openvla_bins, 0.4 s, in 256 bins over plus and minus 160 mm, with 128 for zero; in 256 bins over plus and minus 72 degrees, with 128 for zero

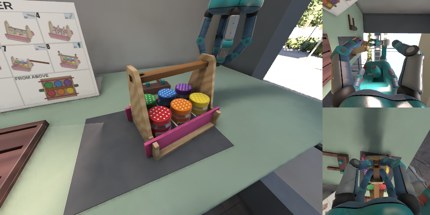R 124 -109 239, 1 79 62, -25 60 -76, 21, tips 0 -16 122, 17 0 123, 0 18 122, -16 0 122. L -390 -73 46, 83 -34 44, -39 -92 3, 91, tips 0 53 123, 52 0 123, 0 -52 124, -53 0 123. Base. Head -24 38. Camera 184, 0 -79 -62

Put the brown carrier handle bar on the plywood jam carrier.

128 128 128 128 128 128 72 128 114 132 146 128 133 127 146 133 110 128 133 128 128 128 128 128 128 186 128 128 128 128 128 128 128 128 128 128 128 128 128 128 128 128 128
